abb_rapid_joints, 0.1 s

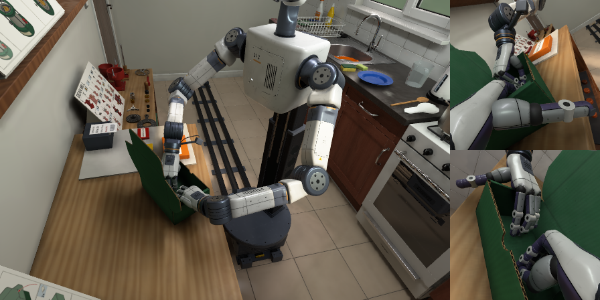R joints 42 28 -64 93 41 -49 11, 554 -14 866, 7 7 -100, 69 72 10, 0, tips 13 38 121, 22 47 125, 4 48 124, -12 51 122, -28 53 109. L joints 34 26 -35 71 94 -72 -78, 548 102 869, 1 -35 -94, -2 94 -35, 86, tips 105 1 82, 21 -100 126, 4 -100 125, -12 -100 122, -28 -105 102. Torso joints 781. Base. Camera 886 635 1654, -52 -57 -64, -77 64 5
T_ROB_R: MoveAbsJ [42.1,27.6,-64.0,92.6,41.2,-48.9,11.2], vmax, fine, tool0;
T_ROB_R: g_MoveTo 0.0;
T_ROB_R: Set_thumb [13.4,37.7,120.5];
T_ROB_R: Set_index [21.7,46.8,124.5];
T_ROB_R: Set_middle [4.1,47.7,123.7];
T_ROB_R: Set_ring [-12.4,50.9,121.8];
T_ROB_R: Set_little [-27.5,53.0,109.1];
T_ROB_L: MoveAbsJ [33.6,26.3,-34.7,71.3,93.7,-71.9,-78.5], vmax, fine, tool0;
T_ROB_L: g_MoveTo 85.9;
T_ROB_L: Set_thumb [105.0,1.0,82.3];
T_ROB_L: Set_index [21.1,-99.9,125.7];
T_ROB_L: Set_middle [4.1,-99.7,125.1];
T_ROB_L: Set_ring [-12.1,-100.0,121.5];
T_ROB_L: Set_little [-27.7,-104.7,102.0];
Set_torso [781.4];
Set_base [0.0,0.0,0.0];

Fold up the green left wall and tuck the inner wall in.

T_ROB_R: MoveAbsJ [41.8,27.5,-64.3,91.9,41.2,-48.6,11.0], vmax, fine, tool0;
T_ROB_R: g_MoveTo 0.4;
T_ROB_R: Set_thumb [18.4,64.7,107.5];
T_ROB_R: Set_index [19.7,32.8,116.5];
T_ROB_R: Set_middle [5.1,40.7,119.7];
T_ROB_R: Set_little [-27.0,53.2,109.1];
T_ROB_L: MoveAbsJ [33.7,26.0,-34.9,70.7,93.5,-71.7,-78.9], vmax, fine, tool0;
T_ROB_L: g_MoveTo 81.6;
T_ROB_L: Set_thumb [113.0,-4.9,70.3];
T_ROB_L: Set_index [21.1,-100.0,124.8];
T_ROB_L: Set_middle [3.8,-100.4,125.6];
T_ROB_L: Set_little [-27.8,-103.8,102.4];
Set_base [0.0,-0.1,0.0];
